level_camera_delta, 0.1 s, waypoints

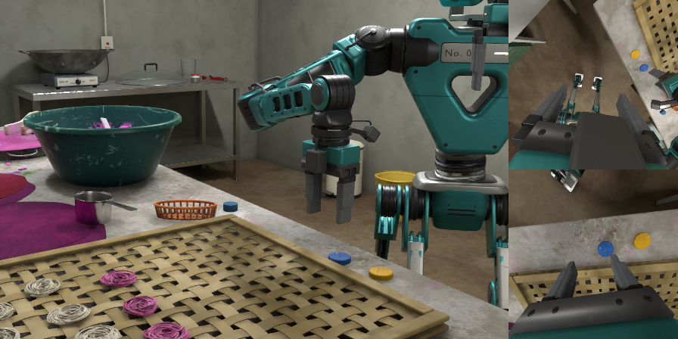R 134 321 1025, 0 100 0, 64 0 -77, 62. L 412 89 975, 0 100 0, -98 0 18, 94. Camera 405, 0 23 97, 100 -1 0

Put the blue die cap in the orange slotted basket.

R519532479499501500500 L500500500
